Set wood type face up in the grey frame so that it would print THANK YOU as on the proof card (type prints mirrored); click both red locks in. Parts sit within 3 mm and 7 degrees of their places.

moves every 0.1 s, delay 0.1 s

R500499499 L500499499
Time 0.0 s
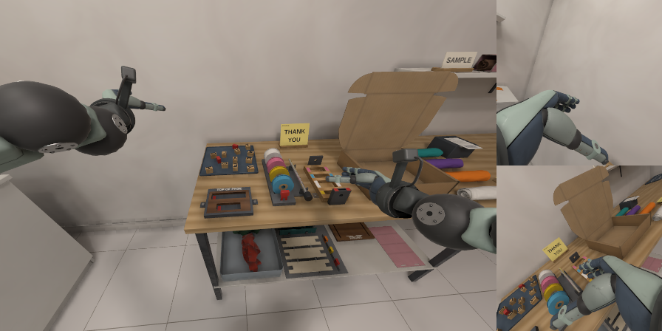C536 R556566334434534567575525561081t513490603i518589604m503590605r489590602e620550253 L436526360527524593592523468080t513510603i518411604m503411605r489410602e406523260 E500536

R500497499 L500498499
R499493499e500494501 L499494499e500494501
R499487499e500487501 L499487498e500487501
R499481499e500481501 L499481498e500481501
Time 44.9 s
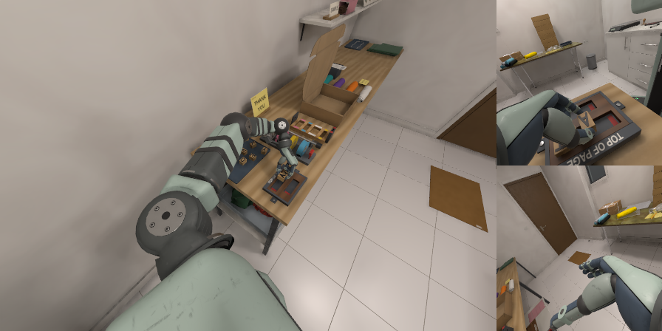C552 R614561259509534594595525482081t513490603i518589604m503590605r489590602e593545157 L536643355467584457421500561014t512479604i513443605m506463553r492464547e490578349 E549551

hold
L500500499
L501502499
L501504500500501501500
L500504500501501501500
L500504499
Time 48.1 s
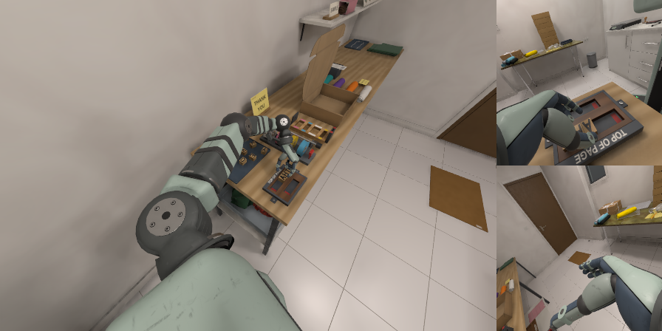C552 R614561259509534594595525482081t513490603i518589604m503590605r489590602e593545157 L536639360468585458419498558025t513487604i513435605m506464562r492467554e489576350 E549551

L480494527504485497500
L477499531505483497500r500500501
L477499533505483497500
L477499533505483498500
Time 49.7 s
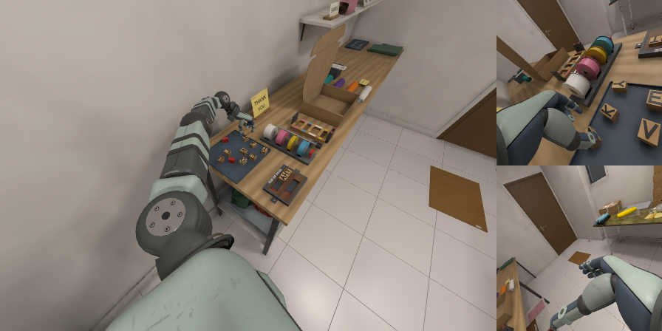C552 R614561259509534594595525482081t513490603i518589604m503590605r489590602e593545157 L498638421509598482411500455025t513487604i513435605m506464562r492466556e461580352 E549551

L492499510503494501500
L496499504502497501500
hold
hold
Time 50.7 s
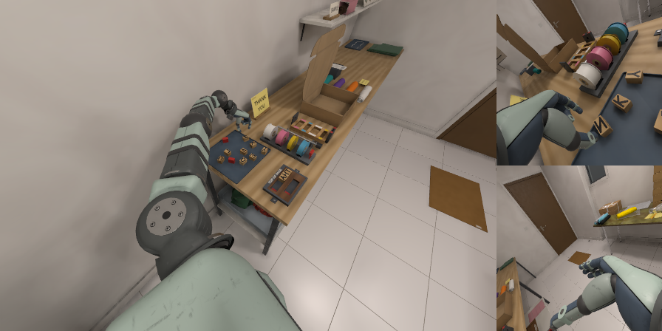C552 R614561259509534594595525482081t513490603i518589604m503590605r489590602e593545157 L496638424509599485414500450025t513487604i513435605m506464562r492466556e461580352 E549551

hold
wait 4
L500504497
L501511495
L502518494
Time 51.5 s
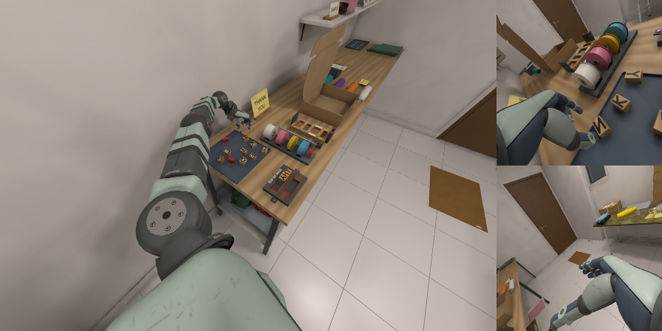C552 R614561259509534594595525482081t513490603i518589604m503590605r489590602e593545157 L496640423509599485414500450025t513487604i513435605m506464562r492466556e461581352 E549551

L503521495t500498500i500502500
L502518496t500495500i500505500
L500513497500500500500t500492500i500508500
L500506498t500495500i500503500
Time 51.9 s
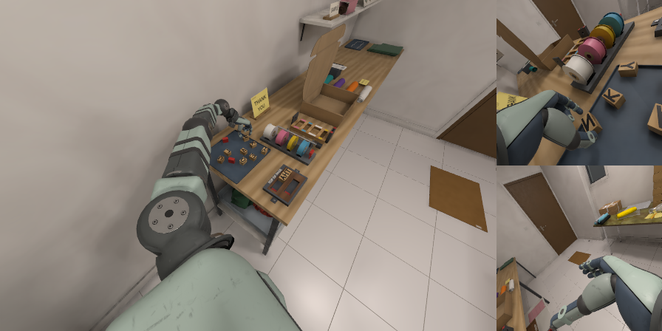C552 R614561259509534594595525482081t513490603i518589604m503590605r489590602e593545157 L497648422509598485414500450019t513483604i513439605m506464562r492466556e462584351 E549551

Lt500495499i501505499r500500499
Lt500490498i501510498m500500498r500500498
Lt501484496i502517496m500500497r500500497
Li502515496
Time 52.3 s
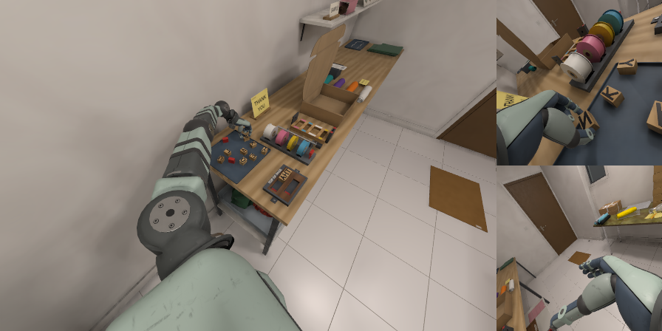C552 R614561259509534594595525482081t513490603i518589604m503590605r489590602e593545157 L497649422509598485414500450014t513480604i513442605m506464560r492466554e462585351 E549551

Lt501483496i502516496m500500497r500500498
L500498498m500500497r500500498
L500491498t502483496r500500498
L500483498i502516495m500500497r500500498
L503476493500503500500e500487501
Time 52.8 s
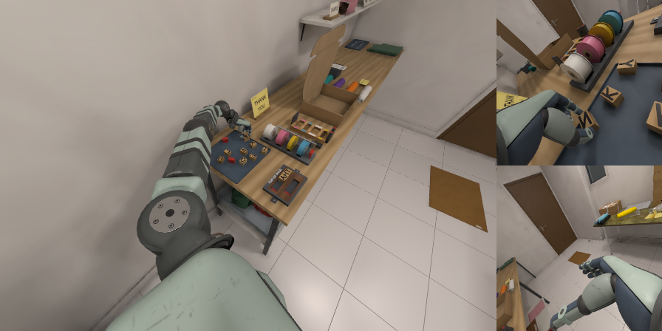C552 R614561259509534594595525482081t513490603i518589604m503590605r489590602e593545157 L497647422509598485414500450014t513479604i513442605m506463557r492466551e462582351 E549551

L507475485500507500500m500500498r500500498e503484502
L512483475500511500500e506484502
L517493466500515499500m500499498r500499498e513481502
L519498460499517499500e522473501
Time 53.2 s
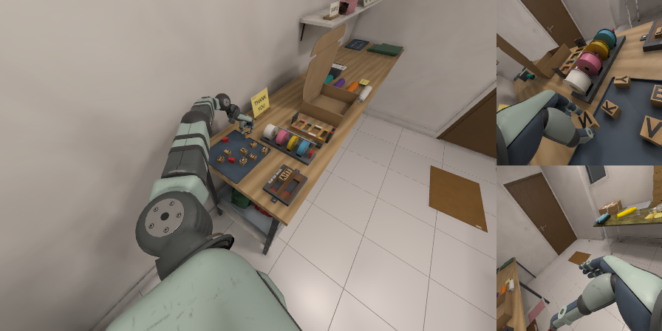C552 R614561259509534594595525482081t513490603i518589604m503590605r489590602e594545157 L501639415507599484408500461014t513479604i512442605m506463555r492466549e465576352 E549551

L519498459499518500500e525468499
L519498459500519500500e526469496
L519498458500519500500t501483495r500499499e525473495
L520499457500520500500e524476493
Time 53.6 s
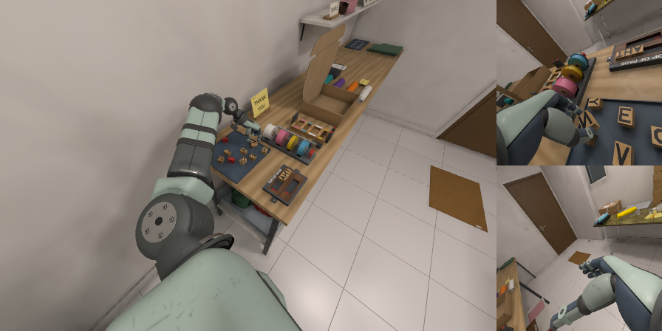C552 R614561259509534594595525482081t513490603i518589604m503590605r489590602e593545157 L510638399503599483401500487014t513479604i512442605m506462553r492465548e475562351 E549551

L521500456500520500500e525479492
L522500455500521500500e525481491
L523499454499522500500e524484490
L523499453499522500500e528487488
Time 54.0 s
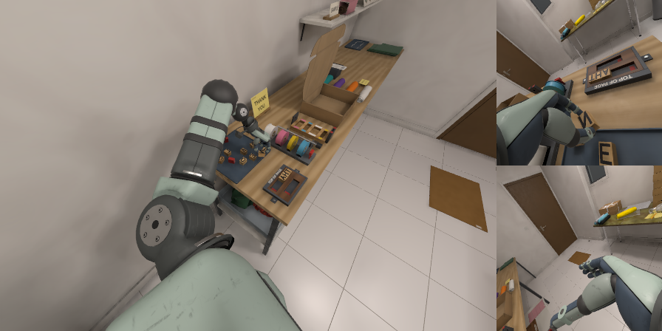C552 R614561259509534594595525482081t513490603i518589604m503590605r489590602e593545157 L519639381498599483401500516014t513479604i512442605m506462553r492464547e486553347 E549551

L523499452500522500500e529486486
L524498452500522500500e530487484
L523499453500522500500e531492484
L519504461500519500500
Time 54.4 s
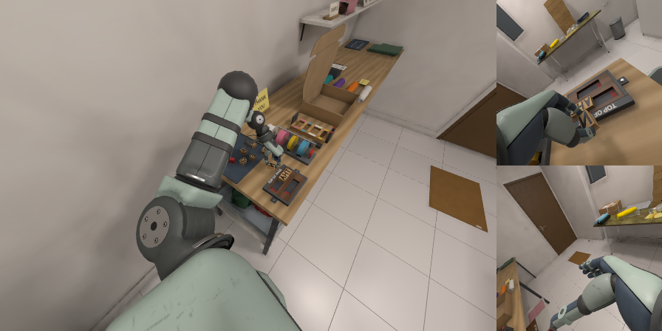C552 R614561259509534594595525482081t513490603i518589604m503590605r489590602e593545157 L529639361492599485412500547014t513479604i512442605m506462553r492464547e499547340 E549551

L514509470499514500500
L507513483499508500500
L502514493
L499509499
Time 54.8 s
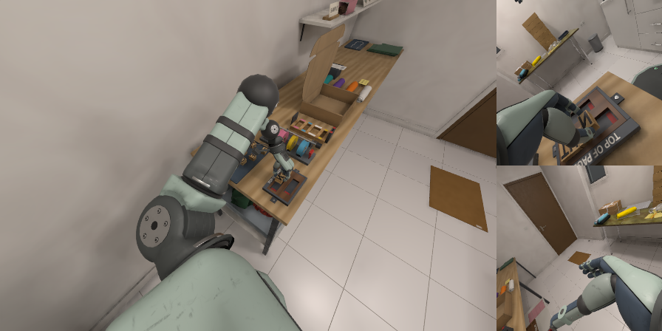C552 R614561259509534594595525482081t513490603i518589604m503590605r489590602e593545157 L534643351489598486422500562014t513479604i512442605m506462553r492464547e505550338 E549551

L499503500
hold
hold
hold
hold
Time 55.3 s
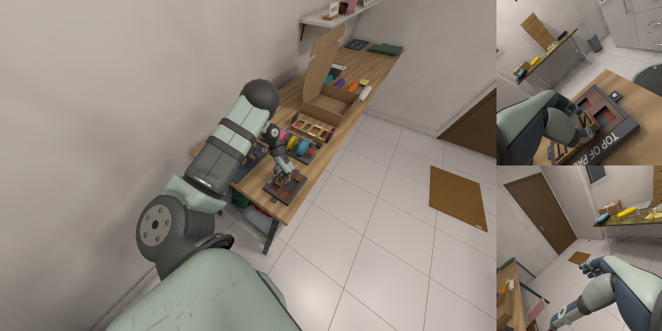C552 R614561259509534594595525482081t513490603i518589604m503590605r489590602e593545157 L534645351489598486422500562014t513479604i512442605m506462553r492464547e505551338 E549551

L498500501t500484495r500499500
hold
L498500500
hold
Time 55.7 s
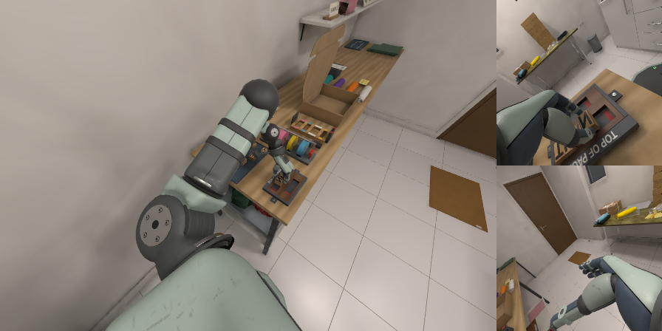C552 R614561259509534594595525482081t513490603i518589604m503590605r489590602e593545157 L534645351489598486422500562014t512479604i512442605m506462553r492464547e505551338 E549551

L499499500
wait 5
L500500499
L501502500
L501503501
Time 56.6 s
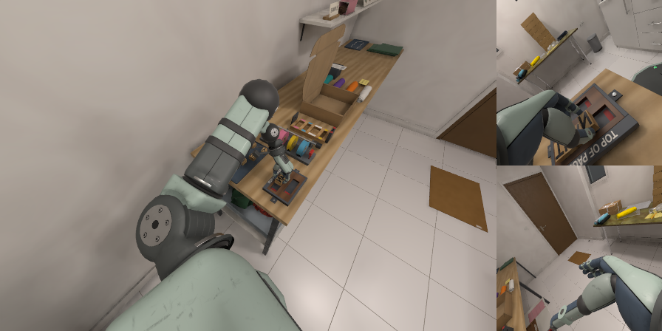C552 R614561259509534594595525482081t513490603i518589604m503590605r489590602e593545157 L534645351489598486422500562014t512479604i512442605m506462553r492463547e505551339 E549551

L500503501
L500503500
L500503500
L500503500
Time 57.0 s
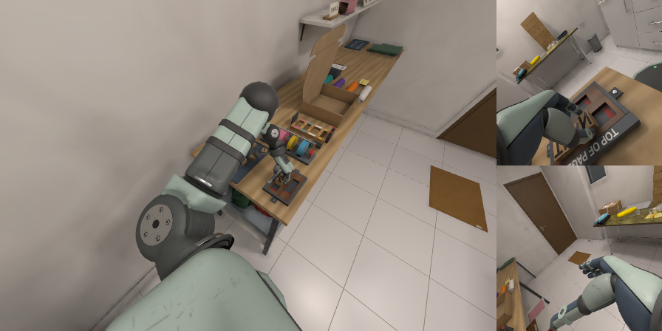C552 R614561259509534594595525482081t513490603i518589604m503590605r489590602e593545157 L534647352489598486422500562014t512479604i512442605m506462553r492463547e505553339 E549551

L501503501
L501502502
hold
hold
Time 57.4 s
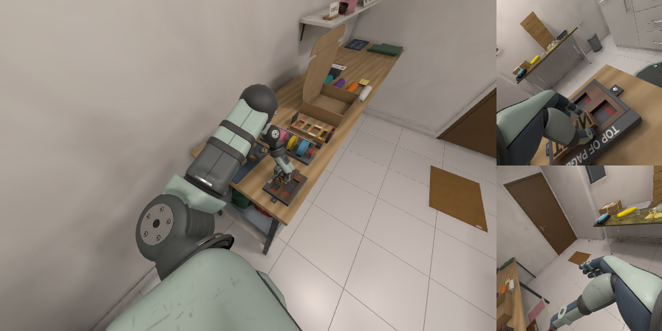C552 R614561259509534594595525482081t513490603i518589604m503590605r489590602e593545157 L535648353489598486422500562014t512479604i512442605m506462553r492463547e505554340 E549551

hold
Lt501491498i502509498
L500500500t500499500i500501500
Lt500501500i500499500
hold
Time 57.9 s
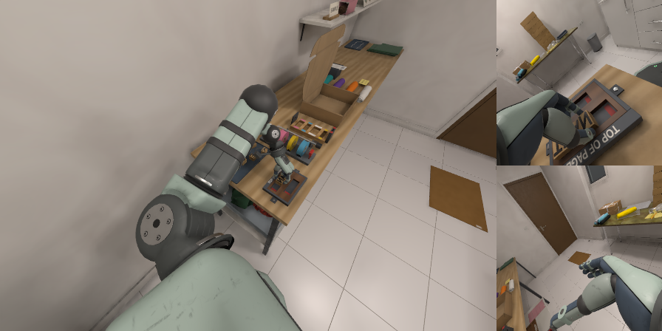C552 R614561259509534594595525482081t513490603i518589604m503590605r489590602e593545157 L535648353489598486422500562017t512481604i512441605m506462553r492463547e505554340 E549551

Lt500501500i500499500
hold
Lt500504500i500496500
Li500497500
Lm500500501r500501501
L499498499t500501500m500501505r500501504
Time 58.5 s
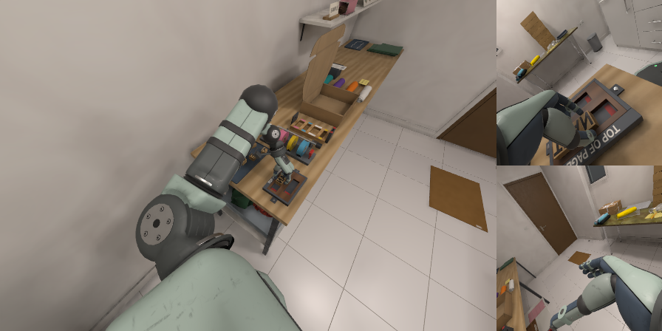C552 R614561259509534594595525482081t513490603i518589604m503590605r489590602e593545157 L535648353489598486422500562022t512485604i512437605m506462553r492464547e505554340 E549551

L499491499t500502500i500497500m500502506r500502505
L499484501500499500500m500501506r500502506
L496478506500496500500m500500505r500501504
L492478513499491501500r500501503
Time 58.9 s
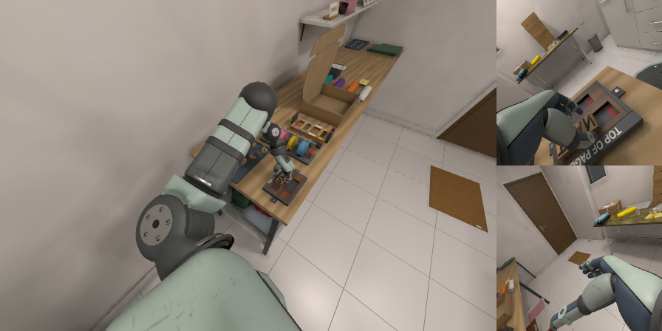C552 R614561259509534594595525482081t513490603i518589604m503590605r489590602e593545157 L535644353489598486421500561024t512486604i512435605m506464559r492466553e503550339 E549551

L487485522498486501500r500500502
L484494530497482501500
L482499534497479502500
L481501535497478502500
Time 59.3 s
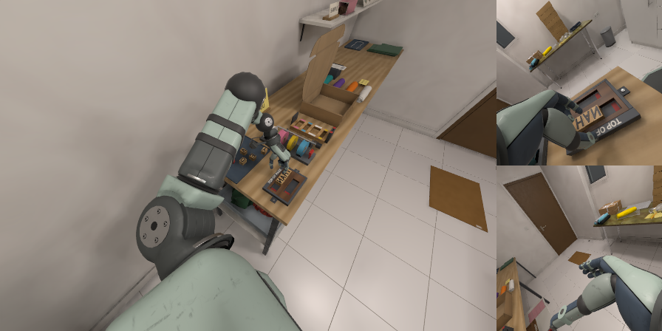C552 R614561259509534594595525482081t513490603i518589604m503590605r489590602e593545157 L530638364491598481409500542025t512487604i512434605m506464562r492466555e493550344 E549551

L480500535497478501500
L480500536497477501500
L479500538496476500500
L478500540496475500500
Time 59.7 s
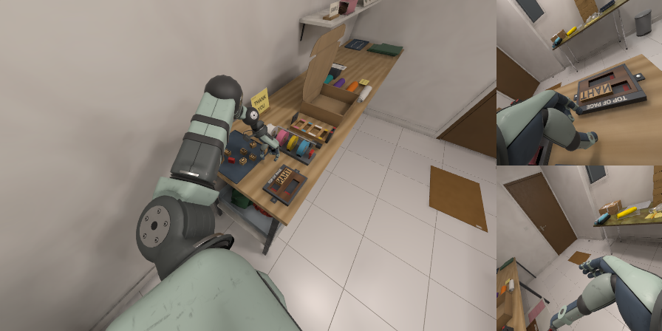C552 R614561259509534594595525482081t513490603i518589604m503590605r489590602e593545157 L522638379497596474400500510025t512487604i512434605m506464562r492466555e480555349 E549551

L476500542496473500500
L477499543497473500500
L477500542497473499500
L477500540497474499500
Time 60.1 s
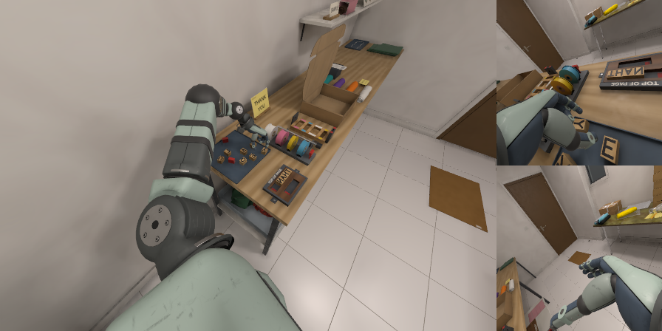C552 R614561259509534594595525482081t513490603i518589604m503590605r489590602e593545157 L513638397509595469404500471025t512487604i512434605m506464562r492466555e467562351 E549551

L480500535497477499500
L484499528498482499500
L489499519499487499500
L493499512500491499500
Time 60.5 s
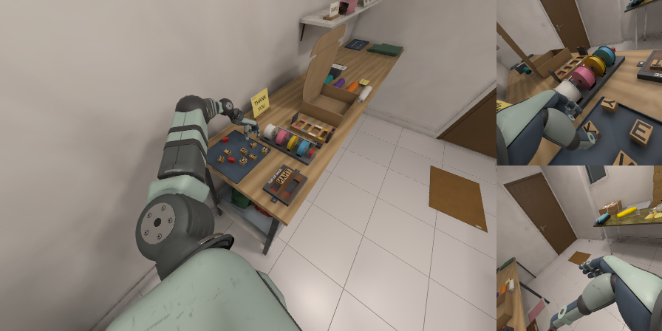C552 R614561259509534594595525482081t513490603i518589604m503590605r489590602e593545157 L505639411521593469418500443025t512487604i512434605m506464562r492466555e461569352 E549551

L497499505
hold
L500498499
L500498499500500500500
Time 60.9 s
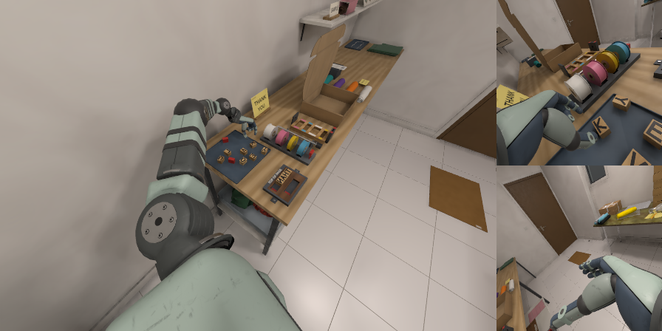C552 R614561259509534594595525482081t513490603i518589604m503590605r489590602e593545157 L504639413523593471421500439025t512487604i512434605m506464562r492466555e461569352 E549551

hold
hold
hold
L500499498
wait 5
L500499498
L501498497
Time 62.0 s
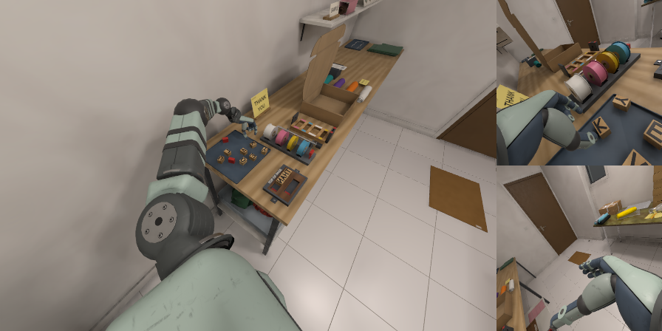C552 R614561259509534594595525482081t513490603i518589604m503590605r489590602e593545157 L504639413523593470421500439025t512487604i512434605m506464562r492466555e461569352 E549551

hold
hold
hold
L501504495
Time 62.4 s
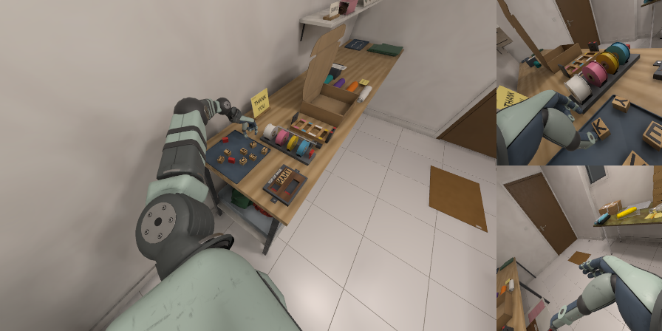C552 R614561259509534594595525482081t513490603i518589604m503590605r489590602e593545157 L504638413523593470421500439025t512487604i512434605m506464562r492466555e461569352 E549551

L504510492
L506515491
L506518492t500498500i500502500
L503517494500499500500t500495500i500505500
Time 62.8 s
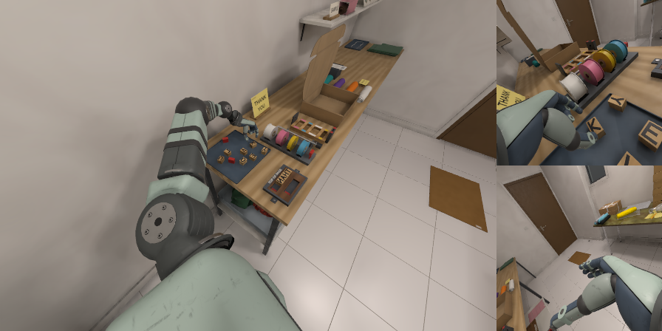C552 R614561259509534594595525482081t513490603i518589604m503590605r489590602e593545157 L506643411523593470421500439025t512487604i512434605m506464562r492466555e463570352 E549551

L501513496t500491500i500509500
L500506498t500493500i500505500
Lt500496500i500505500
Li501504499
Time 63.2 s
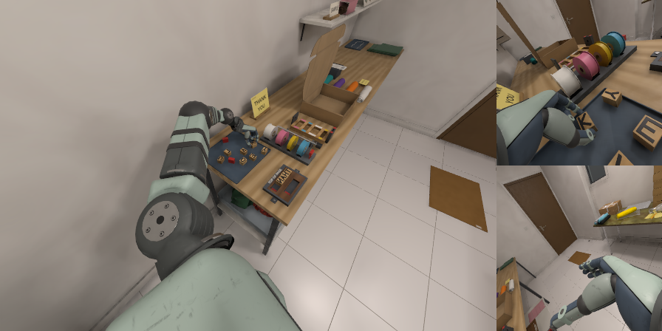C552 R614561259509534594595525482081t513490603i518589604m503590605r489590602e593545157 L507648410523593470421500438016t512480605i512440605m506464562r492466555e463572352 E549551

Lt501492498i502510498m500500499r500500498
Lt501485496i502516496m500500497
Lt502483495i502516495r500500497
L499497499t501483495i502517495m500500497
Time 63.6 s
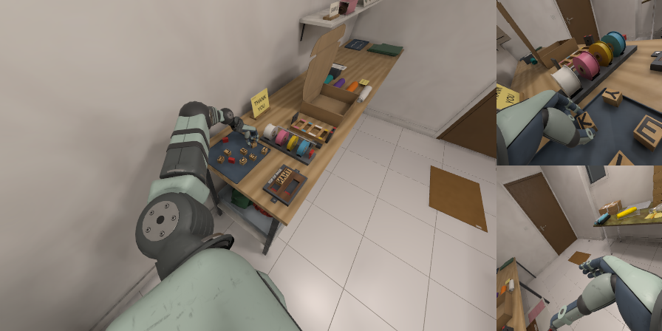C552 R614561259509534594595525482081t513490603i518589604m503590605r489590602e593545157 L507648410523593470421500438014t512480604i513442605m506464560r492466554e463572352 E549551

L500491498m500500497r500500498
L501484497500501500500r500500498
L503477493500504500500m500500497r500500498
L505475486500508500500
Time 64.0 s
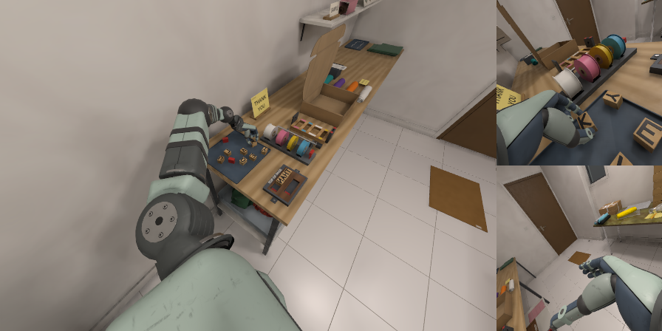C552 R614561259509534594595525482081t513490603i518589604m503590605r489590602e593545157 L507644409523593470421500439014t512479604i513442605m506464557r492466551e463567352 E549551

L509482475500515500500m500500497r500500498
L513492465500521500500
L515498460500524500500
L516499459500525500500t502483496m500499499r500499498
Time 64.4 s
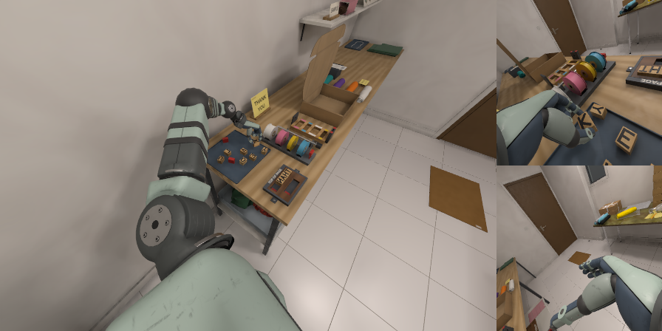C552 R614561259509534594595525482081t513490603i518589604m503590605r489590602e593545157 L511638398515593466409500459014t512479604i512442605m506464554r492466549e467560351 E549551

L516499458500525500500
L517499457500526499500
L517498455500527499500
L517499453500528500500t502483495r499499499
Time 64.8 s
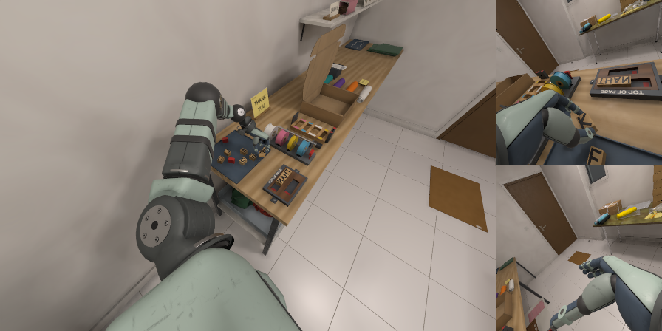C552 R614561259509534594595525482081t513490603i518589604m503590605r489590602e593545157 L518639381502593463400500496014t512479604i512442605m506463553r492465547e476557350 E549551

L519498452500529500500
L519499451499530500500
L518499451499529500500
L516500454500527500500e534492486
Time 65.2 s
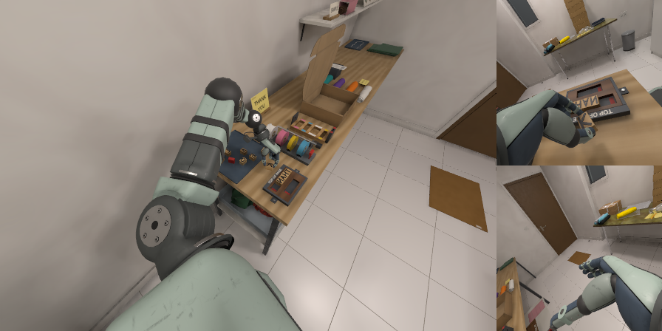C552 R614561259509534594595525482081t513490603i518589604m503590605r489590602e593545157 L525639361486593466408500538014t513479604i512442605m506463553r491464547e491553346 E549551

L513503462500522500500e527495488
L509508471499517500500e522503491
L505512484500510500500
L501514494
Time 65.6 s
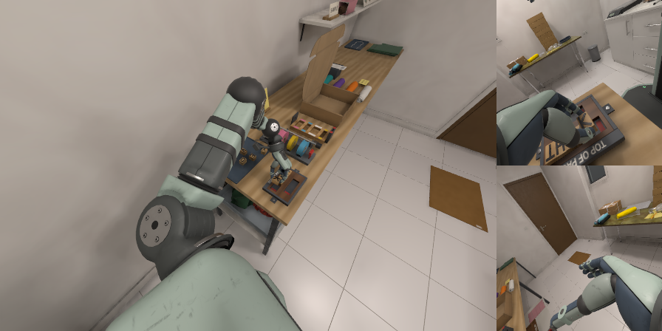C552 R614561259509534594595525482081t513490603i518589604m503590605r489590602e593545158 L530641347476593471423500564014t513479604i512442605m506463553r491464547e501553342 E549551

L500509499
hold
hold
hold
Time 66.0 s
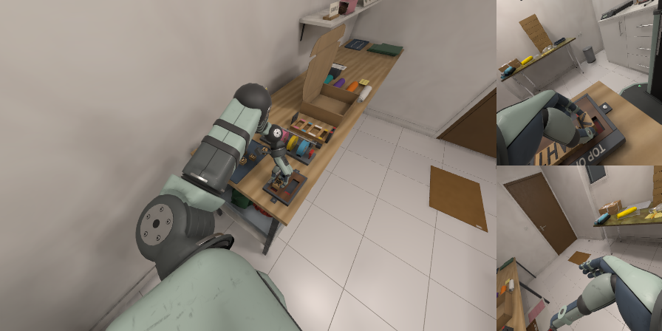C552 R614561259509534594595525482081t513490603i518589604m503590605r489590602e593545157 L530644346475593472424499565014t513479604i512442605m506463553r491464547e502554342 E549551

hold
hold
L498500500
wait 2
L499499500
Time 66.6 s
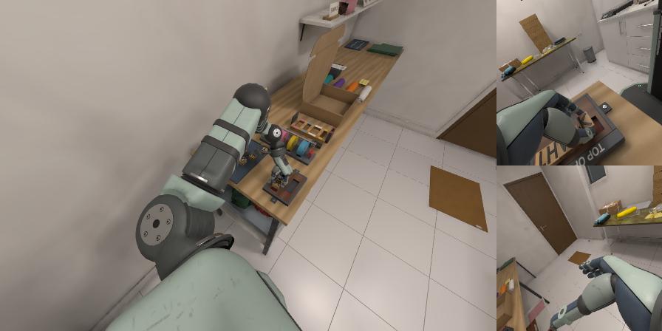C552 R614561259509534594595525482081t513490603i518589604m503590605r489590602e593545157 L530645347475593472424499565014t513479604i512442605m506463553r491464547e501555342 E549551

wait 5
L500500500
L501502500
L500503500500500501500
L500504500
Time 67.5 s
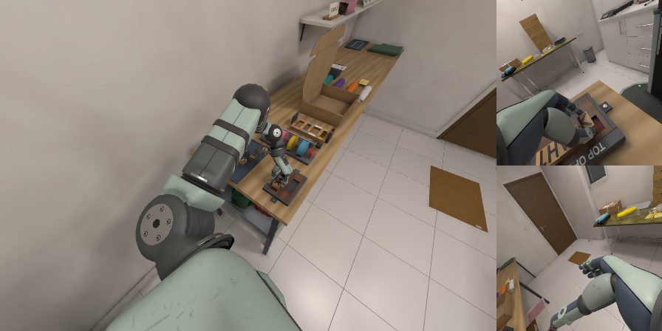C552 R614561259509534594595525482081t513490603i518589604m503590605r489590602e593545157 L531645347475593472424499565014t513479604i512442605m506463553r491464547e501556342 E549551

L499504500
L499503500
L500503500
L501503501t500483495
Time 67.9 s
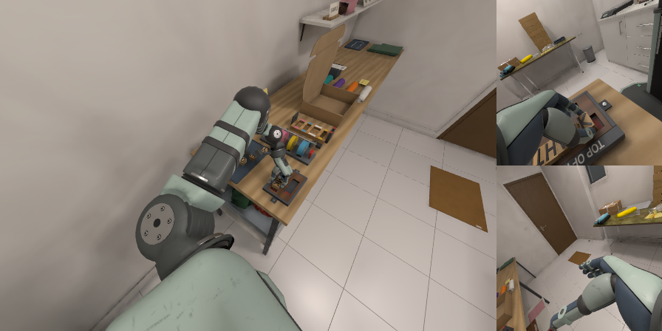C552 R614561259509534594595525482081t513490603i518589604m503590605r489590602e593545157 L531647347475592472424499565014t513480604i513443605m506463553r491464547e502557343 E549551

L501503501
L501502501
L501501501
hold
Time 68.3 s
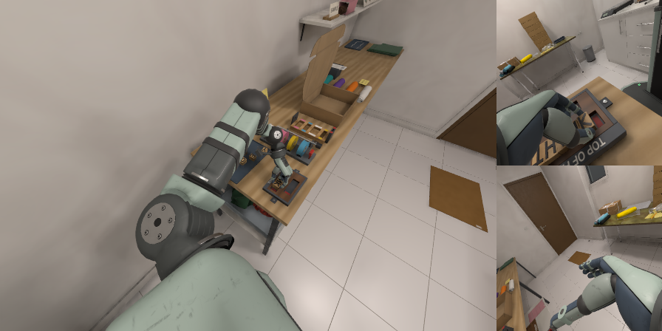C552 R614561259509534594595525482081t513490603i518589604m503590605r489590602e593545157 L531648348475592472424499565014t512480604i512443605m506463553r491464547e501559343 E549551

hold
hold
L500500500t500491498i501509498
Lt500499500i500501500
Lt500501500i500499500
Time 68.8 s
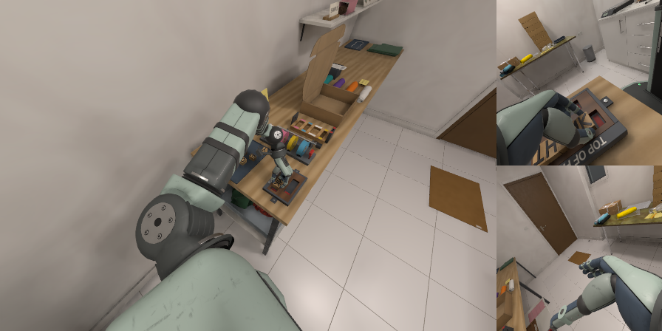C552 R614561259509534594595525482081t513490603i518589604m503590605r489590602e593545157 L532648348475592472424499565015t513480604i512442605m506463553r491464547e501559343 E549551

hold
Lt499500500i500499500
Lt500501500i500499500
Lt500504500i500495500
Li500496500
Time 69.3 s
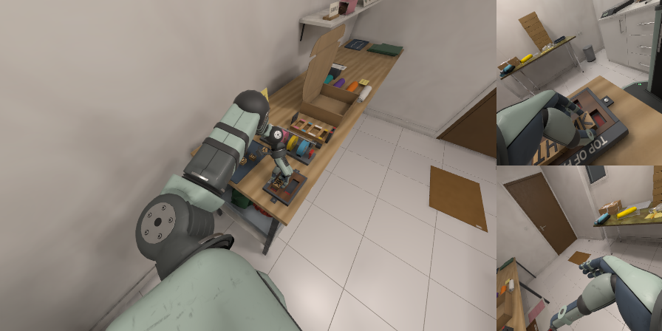C552 R614561259509534594595525482081t513490603i518589604m503590605r489590602e593545157 L532648348475593472424499565019t513483605i512440605m506463553r491464547e501559343 E549551

Lt500501500i500500499m500500501r500500501
L500493499t500502500i500498500m500501505r500501504
L499485500t500502500i500497500m500500505r501502506
L498479505499495500500m500500505r501502506
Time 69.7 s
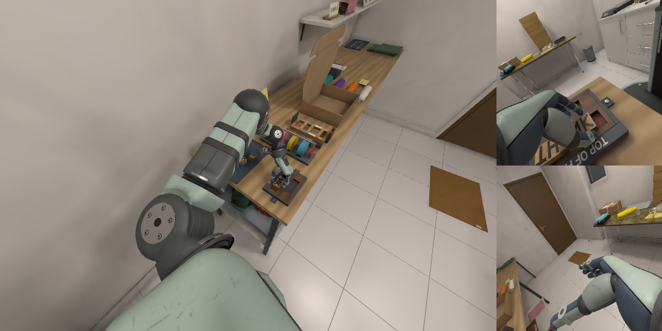C552 R614561259509534594595525482081t513490603i518589604m503590605r489590602e593545157 L532645348475593472424499565023t513486605i512436605m506463557r491465550e501557343 E549551

L495477511499489500500m499500505r500501505
L492484521498481501500r500500503
L489493529497473502500
L488499534497469501500m500500501r500500501
